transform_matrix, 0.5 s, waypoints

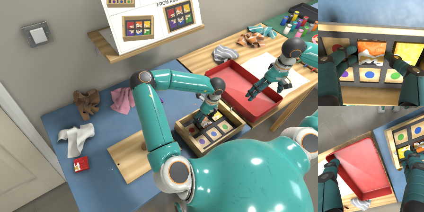R 351 -264 197, 0 0 -100, 0 100 0, 126, tips 0 -75 146, 12 74 147, -12 74 147. L 382 -32 28, -1 0 -100, 33 -94 -1, 57, tips 0 38 146, 12 -37 147, -12 -37 147. Base. Camera -121 359 862, 60 -19 -78, -26 -97 3
right matrix: -1.000 0.000 0.002 0.351 0.000 1.000 0.000 -0.264 -0.002 0.000 -1.000 0.197; gripper: 0.126; thumb: 0.000 -0.075 0.146; index: 0.012 0.074 0.147; middle: -0.012 0.074 0.147
left matrix: 0.943 0.333 -0.009 0.382 0.333 -0.943 0.004 -0.032 -0.007 -0.006 -1.000 0.028; gripper: 0.057; thumb: 0.000 0.038 0.146; index: 0.012 -0.037 0.147; middle: -0.012 -0.037 0.147
base: 0.000 0.000 0.000

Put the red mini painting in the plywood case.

left matrix: 0.943 0.333 -0.009 0.382 0.333 -0.943 0.003 -0.021 -0.007 -0.006 -1.000 0.074; gripper: 0.058; index: 0.012 -0.036 0.147; middle: -0.012 -0.036 0.147
